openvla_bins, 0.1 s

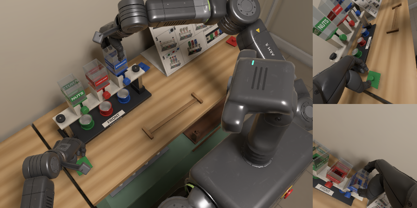R -140 -169 872, 1 57 82, -68 -60 42, 49, tips 14 14 124, 24 78 125, 6 78 125, -10 43 56, -22 42 51. L -262 187 894, 1 57 82, -12 82 -56, 28, tips 15 -25 124, 24 -68 126, 6 -69 125, -9 -40 66, -21 -39 60. Base. Camera 905, -1 -56 -83

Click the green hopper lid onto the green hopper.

128 127 130 124 133 125 91 128 128 128 128 128 128 128 128 128 128 128 128 128 128 128 128 132 132 128 128 128 74 128 128 128 128 128 128 128 128 128 128 128 128 128 128 128 128 128 128
